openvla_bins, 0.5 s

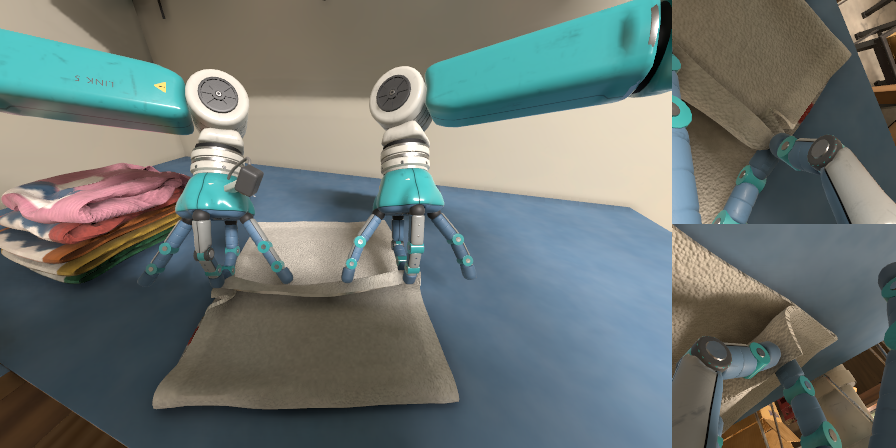R 90 62 279, 2 100 -5, 2 -5 -100, 0, tips 0 -13 121, 76 0 121, 0 0 123, -76 0 122. L -145 68 272, 2 100 -7, 1 -7 -100, 0, tips 0 -3 120, 84 0 118, 0 -14 121, -84 0 118. Base. Head 6 31. Camera 252, 0 -85 -52

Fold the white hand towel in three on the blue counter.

128 135 140 128 127 129 0 128 128 128 128 128 128 128 128 128 128 128 128 128 135 140 128 128 128 0 128 128 128 128 128 128 128 128 128 128 128 128 128 128 128 128 128
